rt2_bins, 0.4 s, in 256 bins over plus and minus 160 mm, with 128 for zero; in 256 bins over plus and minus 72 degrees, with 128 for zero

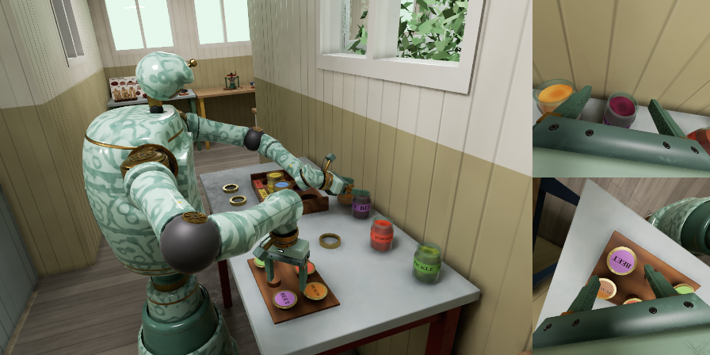R 357 -320 84, 0 0 -100, -81 59 0, 78. L 698 76 123, 93 11 -34, 12 -99 0, 100. Base. Camera 249 -993 662, 10 91 -40, 99 -14 -6

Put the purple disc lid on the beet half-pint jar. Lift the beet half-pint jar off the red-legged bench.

0 126 127 117 127 128 130 74 131 124 121 128 128 131 22 128 128 128
